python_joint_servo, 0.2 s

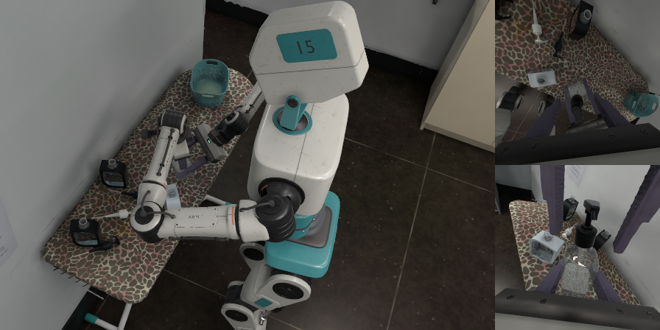R joints 36 59 -83 130 -3 -45 -136, 418 -108 811, 66 43 -62, 70 -66 28, 61. L joints 73 13 -78 102 74 -81 -62, 400 -87 908, 5 -34 -94, 53 -79 31, 82. Torso joints 362. Base. Camera 48 920 2207, 8 -62 -78, -96 -25 10
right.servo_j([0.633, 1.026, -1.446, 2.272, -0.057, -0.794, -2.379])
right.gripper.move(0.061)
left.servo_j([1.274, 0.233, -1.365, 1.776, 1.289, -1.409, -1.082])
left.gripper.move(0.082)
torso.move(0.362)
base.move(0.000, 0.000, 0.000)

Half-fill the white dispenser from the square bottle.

right.servo_j([0.633, 1.027, -1.447, 2.274, -0.056, -0.797, -2.380])
right.gripper.move(0.053)
left.servo_j([1.272, 0.233, -1.365, 1.782, 1.284, -1.410, -1.068])
left.gripper.move(0.042)
